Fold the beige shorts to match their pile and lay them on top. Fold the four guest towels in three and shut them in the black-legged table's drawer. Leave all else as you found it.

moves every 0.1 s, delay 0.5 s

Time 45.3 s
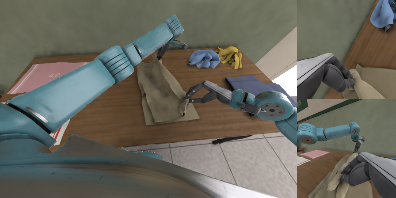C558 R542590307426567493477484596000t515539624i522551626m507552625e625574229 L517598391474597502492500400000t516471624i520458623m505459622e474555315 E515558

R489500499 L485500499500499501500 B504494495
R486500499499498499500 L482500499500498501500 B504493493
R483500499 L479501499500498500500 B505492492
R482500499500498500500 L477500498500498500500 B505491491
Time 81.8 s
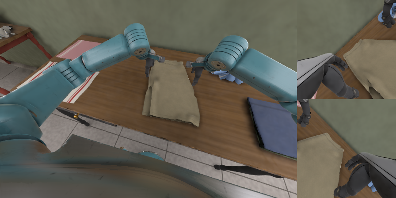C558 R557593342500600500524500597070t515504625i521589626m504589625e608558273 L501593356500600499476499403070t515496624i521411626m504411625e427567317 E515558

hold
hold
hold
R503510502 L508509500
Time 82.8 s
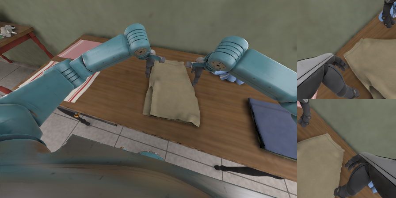C558 R558596342500600500524500597070t515504625i521589626m504589625e608559272 L504596356500600499476499403070t515496624i521411626m504411625e430569317 E515558

R503518501 L505518500
R500516500 L501517500
R500516500 L501516500
R501517500e499504498 L501516500
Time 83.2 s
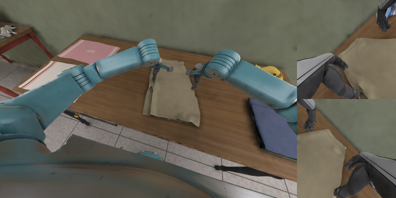C558 R561606344500600501523499597070t515504625i521589626m504589625e609564269 L512606356500600501477501403070t515496624i521411626m504410625e437574315 E515558

R501516500 L500515500
R501510500 L500510500
L500504500
hold
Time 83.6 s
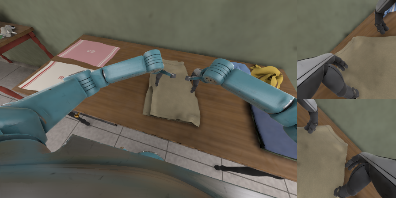C558 R562613345500600501523499597070t515504625i521589626m504589625e609567268 L515613356500600501477501403070t515496624i521411626m504411625e438577314 E515558

hold
hold
R500501500 L500501500
R500503500 L500503500
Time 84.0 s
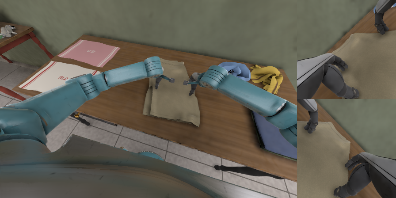C558 R562619345500600501523499597070t515504625i521589626m504589625e608568267 L515619356501600501477501403070t515496624i521411626m504411625e438579313 E515558

R500504500 L500504500
R499504500 L500504500
R500503500 L500504500
R500503500 L500504500
R500504500 L500504500
R500504500 L500504500
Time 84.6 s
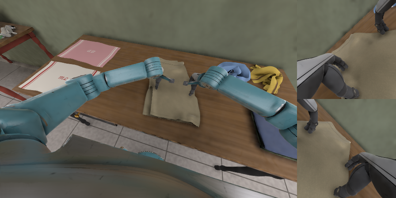C558 R562620345500600501523499597070t515504625i521589626m504589625e608569267 L515619356501600501477501403070t515496624i521411626m504411625e438579312 E515558

R500504500 L500504500
R500504500 L500504500
R500505500 L500504500
L500504500i500500499
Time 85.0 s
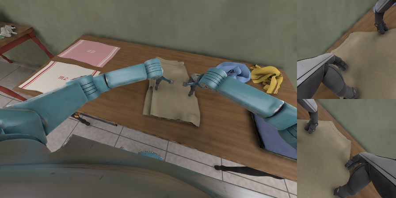C558 R562621345500600501523499597070t515504625i521589626m504589625e608570267 L515621356500600501477501403070t515496624i521411626m504411625e438580312 E515558

Lt501499500
Rt501501500 L500504500
R500505500 Li500499500
hold
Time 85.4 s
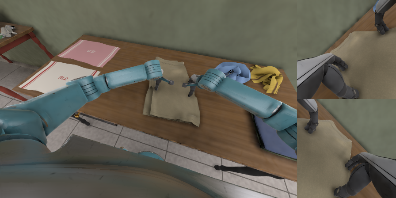C558 R562622345500600501523499597070t515504624i521589626m504589625e608570267 L515622357501600501477501403070t515496624i521411626m504411625e438580312 E515558

hold
Rt501504500i500498500m500497500 Lt501496500i500504500m500503500
R500504500t501506500i500496500m500495500 L500505500t501494500i500506500m500505500
Rm500495500 L500504500i500506500
Ri500496500m500495500 Li500506500m500505500
Rt500506500i500496500m500495500 Lt500494500i500506500m500505500
Ri500496500m500495500 Lt500494500i500506500
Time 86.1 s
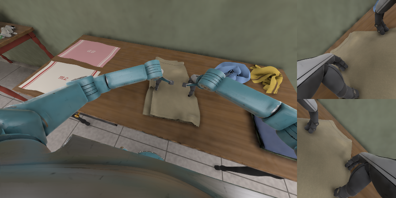C558 R562622345500600501523499597070t515504624i521589626m504588625e608570268 L515622357501600501477501403070t515496624i521411625m504411625e438580312 E515558

R501504500t501506500i500495500m500495500 Lt500494500i500506500m500505500
Rt501506500i500495500m500495500 Lt501494500m500505500
Rt501507500i500495500m500495500 Lt501494500i500505500
Ri500495500m500495500 L500505500t501494500i500505500m500504500
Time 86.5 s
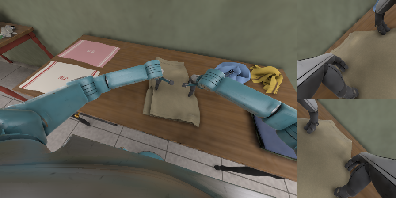C558 R562622345500600501523499597063t514505624i521585626m504583625e608570268 L515622357501600501477501403063t515494624i521417625m504416625e438580312 E515558

Rt500507501i500495500m500495500 Lt500494500m500504500
Ri500495500m500495500 Lt500494500i500504500m500504500
Rt500507500i500495500m500495500 L499504500t501494500i500505500m500504500
Rt501505500i500494500m500495500 Lt501494500m500504500
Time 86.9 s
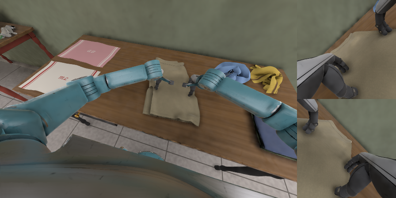C558 R562622345500600501523499597056t515507624i521580626m504577625e608570268 L515622357501600501477501403055t515491624i521421625m504420625e438580312 E515558

Rt501500500i500494500m500495500 Lt501494500i500505500m500504500
Ri500494500m500494500 Lt500494500i500505500m500504500
Ri500494500m500494500 L499505500i500505500m500504500
Ri500493500m500494500 Lt500494500i500505500m500504500
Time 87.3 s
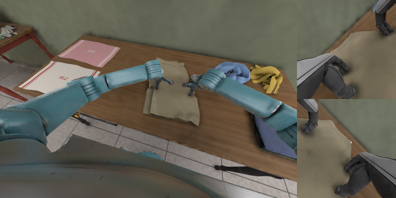C558 R562622345500600501523499597049t515509625i521575626m504572625e608570268 L515622357501600501477501403050t514489624i521425625m504424625e438580312 E515558

Ri500493500m500494500 Li500506500m500504500
Rt500501500i500493499m500494499 L499504500t501494500m500504500
Ri500492499m500494499 Li500506499m500504500
Ri500493500m500494500 Lt500494500i500507499m500504500
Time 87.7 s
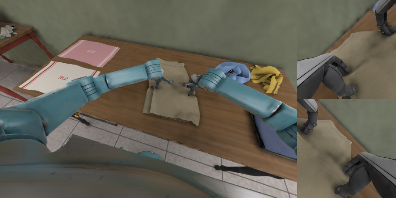C558 R562622345500600501523499597044t515508624i521568626m504566626e608570268 L515622357501600501477501403044t515487624i521429626m504428625e438580312 E515558

Rm500495500 Lt500494500i500506500m500504500
Ri500494500m500495500 Lt500494500i500505500m500504500
Ri500492499m500494499 Lt500493500i500506500m500504500
Ri500492499m500494500 Lt500493500i500507499m500505500
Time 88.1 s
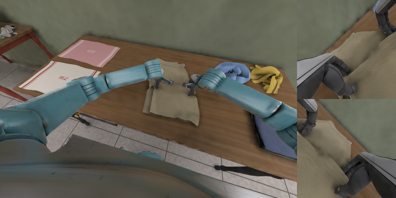C558 R562622345500600501523499597037t515508624i521561625m504559625e608570267 L515622357501600501477501403037t515484624i521433626m504432625e438580312 E515558

R500505499i500493498m500494500 Lt500493499i500507499m500505500
Rt501513500i500494498m500498499 Lt501492499i500507499m500505500
Rt502529496i499486494m501494496 Lt501497500i500506500m500505500
Rt503543490i497478489m501490494 Li500506500m500505500
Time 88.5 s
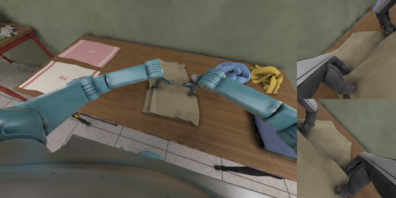C558 R562622346500600501523499597031t515508624i521555626m504553626e608570267 L515622357501600501477501403030t515482625i521438626m504436625e438580312 E515558

Rt504543486i496477487m501487493 Li500507499m500505500
Rt504534487 Li500508499m500505500
Rt504534487m501492496 Li500508498m500505500
R500505500t504535486 Lm500505500
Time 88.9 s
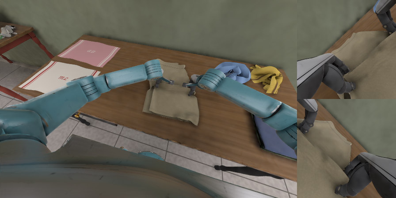C558 R562622345500600501523499597017t515515624i521546624m504547624e608570268 L515622357501600501477501403020t515477624i521444626m504441625e438580312 E515558

Rt504536485 L500505499m500506500
Lm500506499
Rt504536485 Lt501481496i498510496m500505497
Lt503466489i497518491m501509494
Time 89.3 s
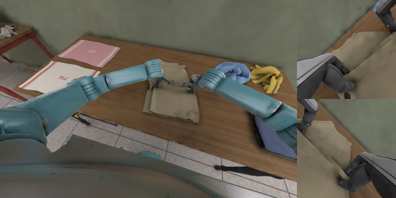C558 R562622345500600501523499597001t515526623i521542623m505542623e608570267 L515622357501600501477502403015t515478625i522450626m504447626e438580312 E515558

Lt505457482i496524486m501512492
hold
Rt504536485 Lm500509495
Lt505461483m501510495
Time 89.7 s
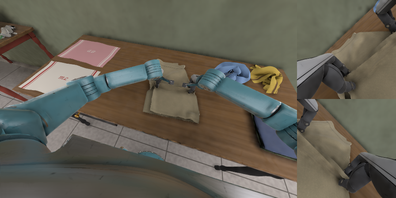C558 R562622345500600501523499597001t515527623i521542623m504543623e608570267 L515622357501600501477501403009t515477625i521454624m504451625e438580312 E515558

Lt505460483m501511495
Lt505460482m502511494
Lt505459482m502511494
hold
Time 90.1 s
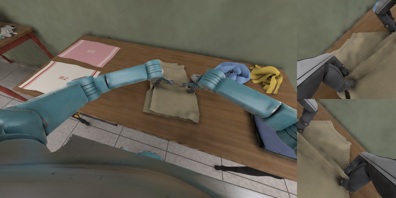C558 R562622346500600501523499597001t515527623i521542623m504543623e608570268 L515622357501600501477501403002t515472624i521455624m504454623e438580312 E515558

hold
hold
L499504500
Lm501512493
L499505500
Lm501512493
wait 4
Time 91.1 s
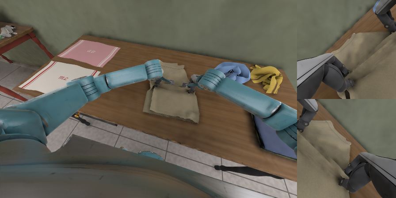C558 R562622345500600501523499597001t515527623i521542623m504543623e608570268 L515622357501600501477501403002t515472624i521455624m505454624e438580312 E515558

hold
hold
hold
L499504500
hold
L499505500
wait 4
R500500499 L499499500
R500494499 L499494500
R500489500 L499490501
R500486500t504536485 L499487500
R500486500 L499487500
R500486500 L500487500
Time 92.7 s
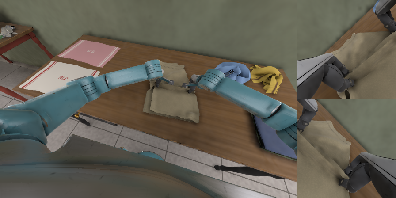C558 R562622345500600501523499597001t515527623i521543623m504543623e608570267 L515622357501600501477501403002t515472624i521455624m505454624e438580312 E515558

R500487500 L500487501
R500485500 L500485500501500500500
R500479499503500499500 L500479499504500499500
R500472498507500498500 L499472499507500499500
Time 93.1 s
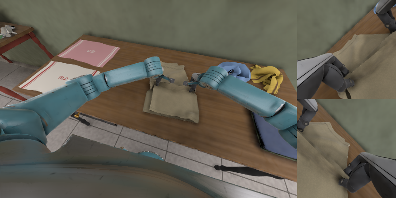C558 R562618345500600501523499597000t515528623i521543623m504543623e608568268 L515617356501600501477501403002t515471624i521455624m505454624e438578313 E515558

R500469498508500498500 L499469499508500498500
R500468498508500498500e507488499 L499469499508500498500e496489506
R500468498508500498500e506488500 L499469498508500498500
R499469498509500498500e505489500 L500468498508501499500
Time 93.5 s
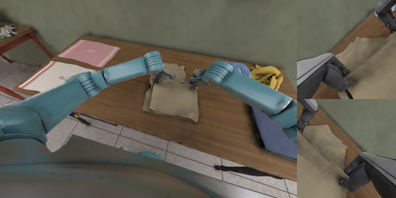C558 R562611345500600502523498597000t515528623i521543623m504543623e609566268 L515611356501600502477502403002t515471624i521455624m505455624e438576314 E515558

R500469498509501498500 L500468498508501499500
R500469498508500498500 L499468499508500498500
R499468499508500497500 L499469499508500498500
R499469498508500497500 L499469499509500498500
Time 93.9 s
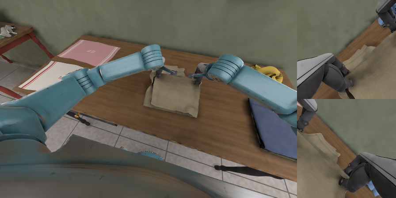C558 R562598344503599513523486596000t515528623i521543623m504543623e612561267 L514598356504599514477514404002t515471624i521455624m505455624e436572316 E515558

R499469498508500498500 L499469498509500498500
R500469498508500498500 L499468498508500498500
R500468498508501498500e502487501 L500469499508500498500e500485505
R500468498509501498500e502487501 L500469499509500498500
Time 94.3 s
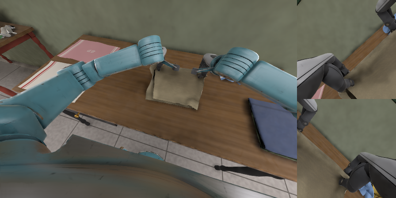C558 R562585344506596526522473594000t515528623i521543623m504543624e614557267 L514584356506596526477526406002t515471624i521455624m505455624e436568318 E515558

R500469498509500498500e502488501 L499469498509500498500
R500472498508500498500 L499471498508501498500
R500481499 L500481499
L500493500502500500500
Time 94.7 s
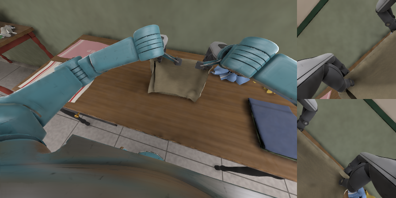C558 R562571344509592537521462590000t515528623i521543623m504544624e614553268 L514571356509592537478538410002t515471624i521455624m505454624e436563320 E515558

L500499500
hold
hold
hold
